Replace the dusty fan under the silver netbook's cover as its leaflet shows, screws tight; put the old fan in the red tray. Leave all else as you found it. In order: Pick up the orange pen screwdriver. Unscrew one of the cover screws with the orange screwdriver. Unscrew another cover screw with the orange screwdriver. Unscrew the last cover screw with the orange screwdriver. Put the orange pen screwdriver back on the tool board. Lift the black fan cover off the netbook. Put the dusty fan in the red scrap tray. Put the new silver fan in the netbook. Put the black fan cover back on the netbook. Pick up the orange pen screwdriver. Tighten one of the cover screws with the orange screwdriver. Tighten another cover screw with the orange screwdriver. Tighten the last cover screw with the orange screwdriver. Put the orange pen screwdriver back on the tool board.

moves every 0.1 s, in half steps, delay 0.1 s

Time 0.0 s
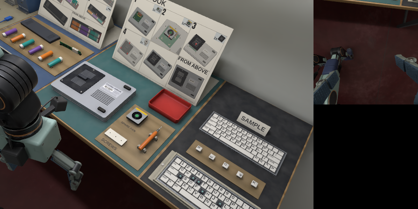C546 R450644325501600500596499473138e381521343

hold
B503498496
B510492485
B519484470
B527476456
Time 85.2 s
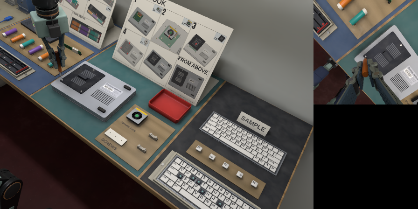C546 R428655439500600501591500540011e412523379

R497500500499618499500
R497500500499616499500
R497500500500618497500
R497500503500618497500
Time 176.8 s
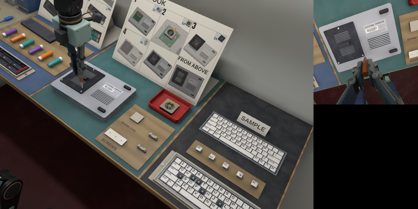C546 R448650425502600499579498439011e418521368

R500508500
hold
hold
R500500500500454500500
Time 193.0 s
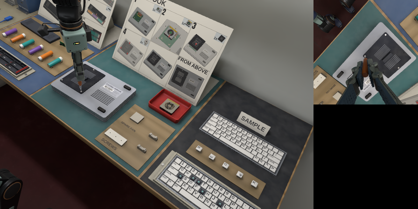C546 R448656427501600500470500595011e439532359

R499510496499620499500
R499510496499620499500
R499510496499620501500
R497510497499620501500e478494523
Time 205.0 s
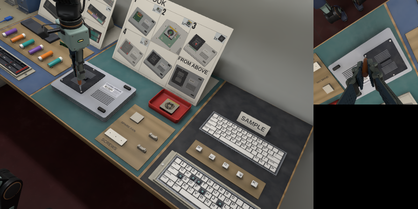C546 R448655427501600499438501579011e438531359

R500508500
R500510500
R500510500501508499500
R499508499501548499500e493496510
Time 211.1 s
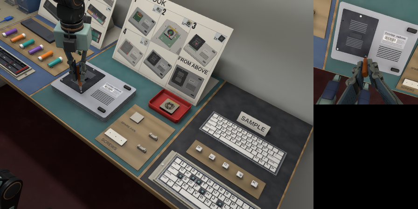C546 R448657426499600499599501490011e420524372

R497506500500616500500
R497506500500618500500
R496506501499614501500
R497506503497610500500
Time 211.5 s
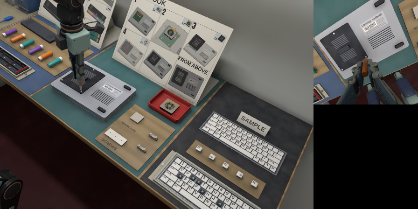C546 R448657426499600501566502425011e415523376

R497506503499610499500
R499506501500610500500
R499506501500610500500
R499506501500610500500
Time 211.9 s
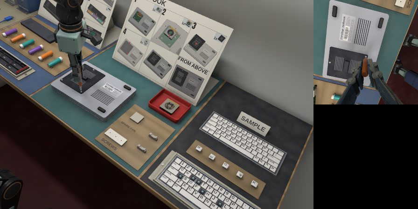C546 R447657426499600501479501402011e409522380

R499506501499610499500
R500506503499610499500
R500506503500608500500
R501506501500608500500
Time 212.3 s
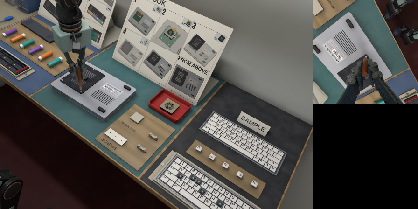C546 R447657426501600501419501441011e403523385

R501506501499608499500
R501506501499602499500
R500506500499564499500
R500506500500522500500
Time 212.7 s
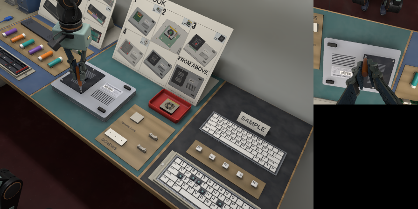C546 R448657427501600500402501522011e398524390

R500506500500504500500
hold
hold
R500496500
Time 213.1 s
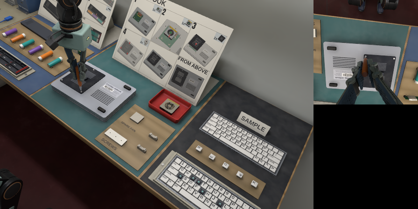C546 R448657427501600500403501526011e397525390

R500488500500492500500
R494478503500452500500
R491474505499412501500
R491482505499394501500e521486470
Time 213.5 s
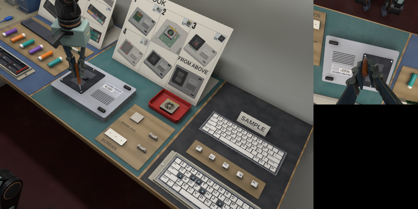C546 R447654427502600500400502502011e397523388

R488494505499390501500
R487500507501392501500
R486500508501390501500
R486500505501392501500
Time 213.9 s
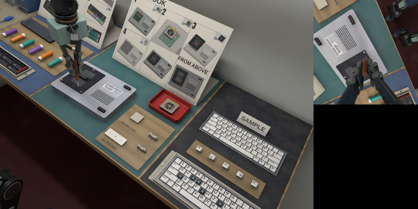C546 R444652429501600501432501427011e401521383

R486500505500392503500
R486500508500390503500
R486500508501390501500
R487500507501390501500
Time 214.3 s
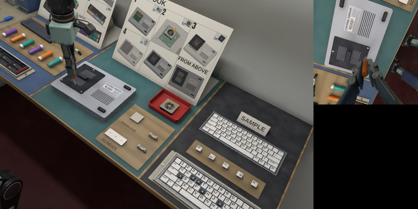C546 R441652430500600501508501400011e405520379

R487500507501392501500
R487500509500390500500
R485500511500390500500
R485500511501392501500
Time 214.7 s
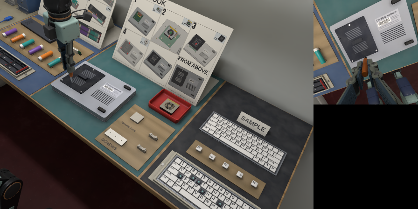C546 R438652432499600501579501439011e408520377

R485500511500390503500
R487500509501390501500
R485500511500390500500
R485500511500390500500
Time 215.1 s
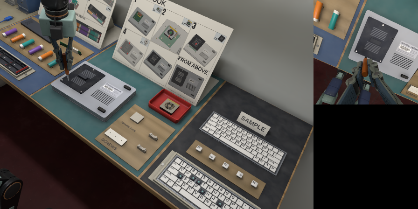C546 R435652434499600500598501518011e413521375

R487500512501390501500
R490500512501392501500e530512491
R488500511500390500500e531512493
R488500511500388500500
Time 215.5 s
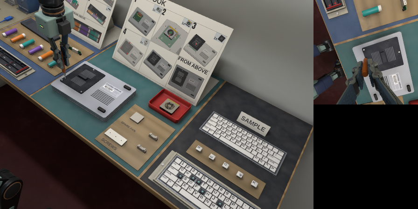C546 R432652437499600499553501585011e418523374

R488500511500390503500
R488500511500392503500
R490502510501392501500
R490506507501390501500
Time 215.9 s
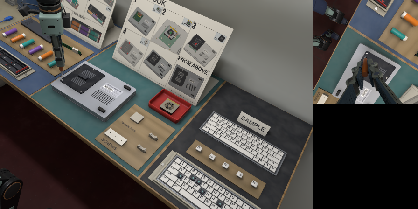C546 R430652439500600498472502596011e424526373

R490510507501398501500
R494514505500438500500
R499512501500478500500
R500508500
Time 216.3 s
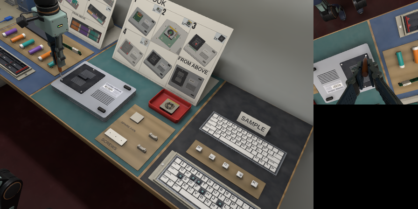C546 R428654440501600499423501564011e430530372

hold
hold
hold
R500502500
R500506500
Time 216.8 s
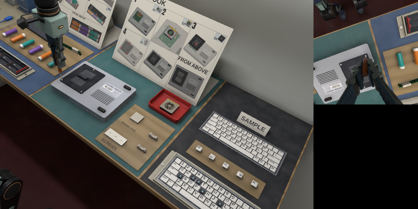C546 R428655440501600499423501564011e431530373

R499510501
R499510501
R500508500
hold
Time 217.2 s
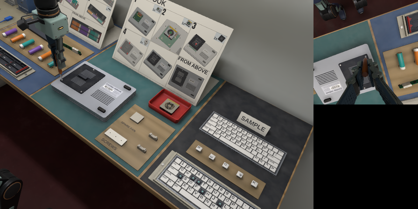C546 R428656440501600499423501564011e431531373

hold
R501508499500548497500
R500508497500598497500
R500508497500616497500
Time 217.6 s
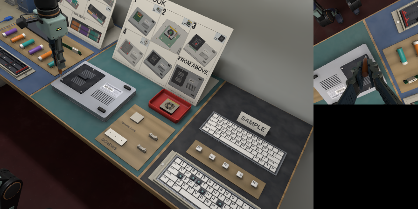C546 R428656440501600499441501581011e430530374

R500508497501618499500
R500508497500620500500
R500508497499620499500
R500508497499620499500
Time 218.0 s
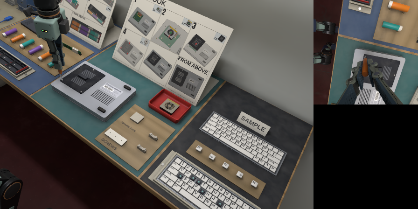C546 R428656440500600499525501597011e422526377

R499508496499618499500
R499508496499620499500
R497508497499620499500
R497508497499620499500
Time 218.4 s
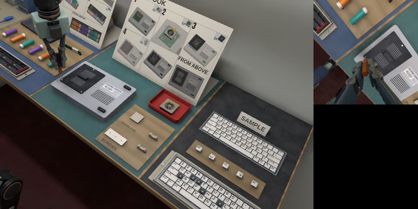C546 R428656439499600500591501541011e414524380

R496508498499620499500
R497508500499618501500
R497508500499618501500
R497508500500620500500
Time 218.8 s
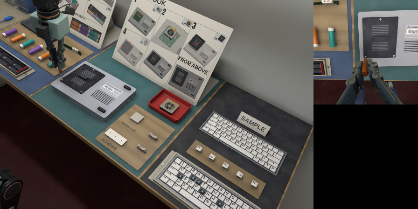C546 R428656439499600500589501455011e407523383

R496508501499620499500
R497508503499620499500
R497508503499620499500
R499508501500618500500
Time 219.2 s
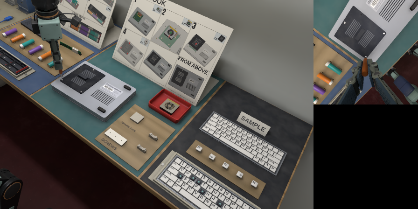C546 R427656440500600501520501402011e400522386

R500508503500620500500
R500508503500618500500
R500508503500620497500
R500508503500618497500
